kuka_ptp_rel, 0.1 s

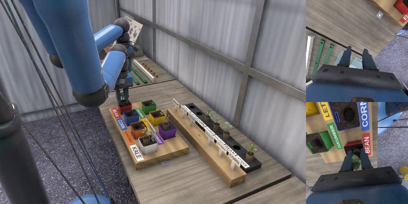R joints -50 8 90 0 -98 -30, 341 98 940, 0 0 -100, -99 17 0, 24. L joints 10 5 105 0 -110 90, 453 282 1001, 0 0 -100, -98 -17 0, 35. Torso joints 845. Base. Camera -31 -737 1457, 47 73 -50, 84 -55 -1

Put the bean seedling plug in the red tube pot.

R: PTP_REL {A1 0.04, A2 0.06, A3 -0.09, A4 0.06, A5 -0.06, A6 -0.03}
R: GRIP(35.2)
